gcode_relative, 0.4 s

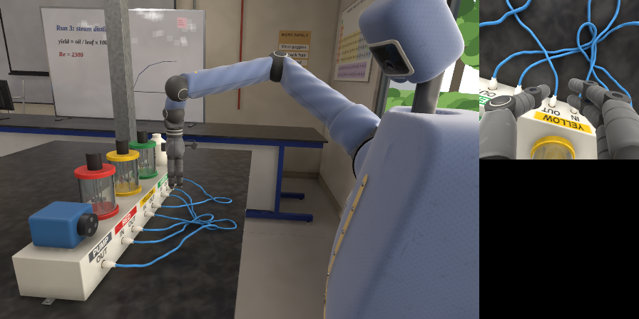R 767 -272 1049, 0 0 -100, -52 85 0, 30, tips 0 -27 177, 15 25 178, -15 25 178. Base. Camera 193 603 1446, 32 -90 -28, -94 -35 4

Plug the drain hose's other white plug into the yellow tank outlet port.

G91 G1 X32.3 Y17.0 Z-37.7 A0.0 B-0.2 C-9.3 S29.6
